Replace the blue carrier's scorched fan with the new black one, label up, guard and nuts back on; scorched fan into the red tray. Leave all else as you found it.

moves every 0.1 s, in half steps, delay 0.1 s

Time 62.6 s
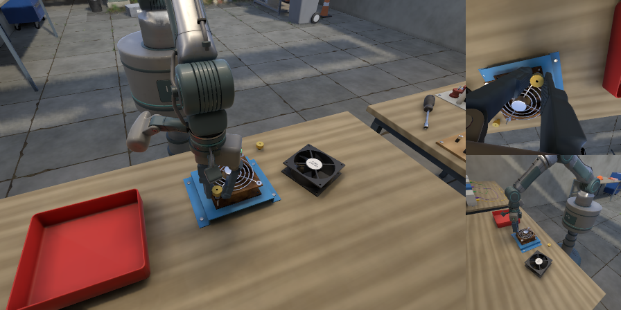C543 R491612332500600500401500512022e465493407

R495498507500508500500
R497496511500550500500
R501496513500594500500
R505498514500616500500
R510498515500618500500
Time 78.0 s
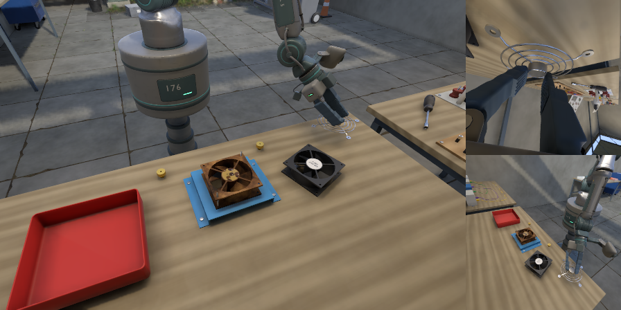C543 R589611405568566469551486585029e507484447

R496542501
R496520501
hold
hold
hold
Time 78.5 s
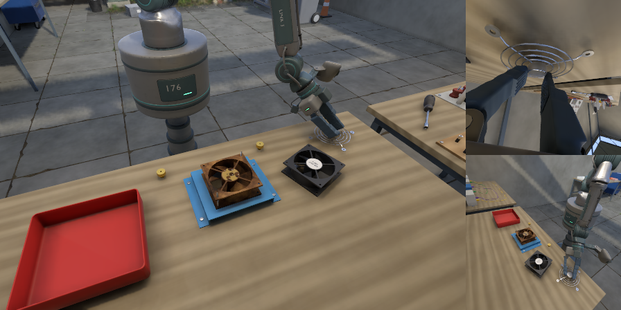C543 R589621405569566470551486585029e511492445

hold
R497496500
R496496498
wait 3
R497504503
R499510501501500501500
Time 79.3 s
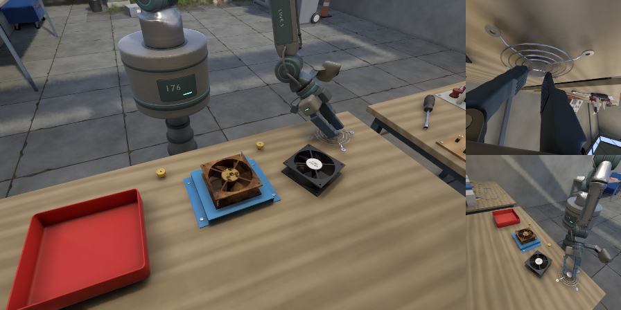C543 R588621405569566470551486585029e511491444

R499512501
R499510501
R497506503
hold
hold
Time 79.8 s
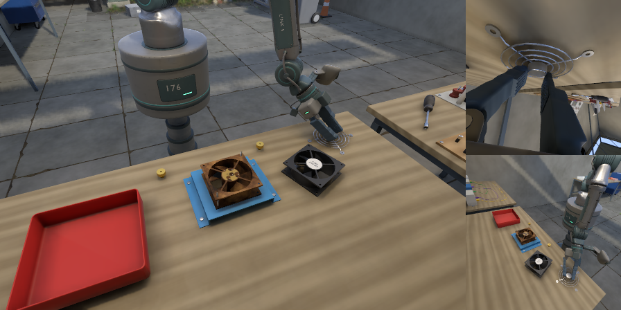C543 R589624405568567470551486585029e512494444

R499496501499500501510
R500494503499500501509
R500492503
R497490503
R497484503
R494476500500498500500
